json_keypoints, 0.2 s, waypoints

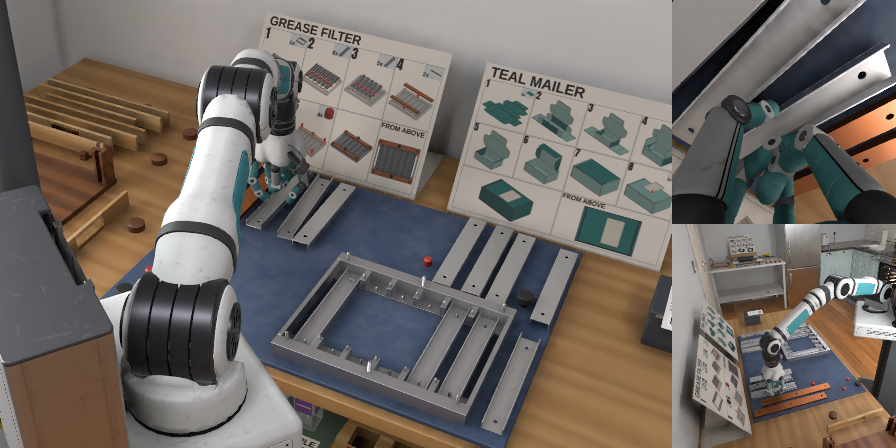R 483 582 829, 0 0 -100, -57 82 0, 35, tips 0 -22 148, -20 7 92, 15 23 148, -15 23 148, 14 4 120. Base. Camera -183 -720 1833, 42 69 -59, 87 -50 4
{"arm": {"points": [482.5, 582.5, 949.3, 498.2, 559.8, 829.4, 467.1, 605.0, 829.3], "thumb": [0.0, -21.8, 148.4], "index": [-19.8, 7.1, 91.9], "middle": [14.7, 22.7, 148.2], "ring": [-15.4, 22.7, 148.3], "little": [13.6, 4.4, 119.5]}, "base": [0.0, 0.0, 0.000]}

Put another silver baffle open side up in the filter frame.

{"arm": {"points": [483.0, 581.6, 975.8, 494.6, 564.9, 855.8, 471.9, 598.1, 855.7], "thumb": [0.0, -5.3, 140.4], "index": [-19.7, 6.8, 92.7], "middle": [10.8, 10.8, 143.4], "ring": [-11.3, 9.9, 143.3], "little": [16.0, 5.2, 116.6]}, "base": [-0.2, 0.2, 0.000]}
